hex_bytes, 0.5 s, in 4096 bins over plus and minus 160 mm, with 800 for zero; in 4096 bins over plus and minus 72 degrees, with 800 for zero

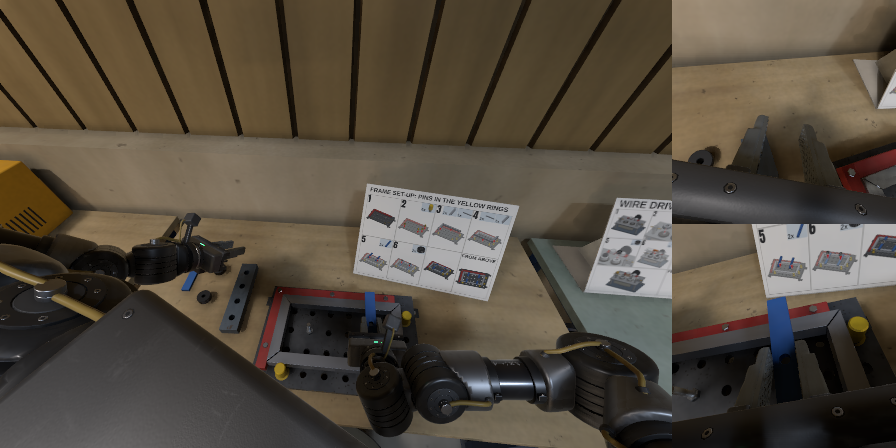R 84 593 251, 4 59 81, 100 0 -6, 25. L -277 544 440, 39 62 68, 87 0 -50, 34. Base. Camera 727, 0 72 70, 100 0 0

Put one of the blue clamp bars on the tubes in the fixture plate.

7917E483F7F580D80DFFF800800800800800800B1B800800800
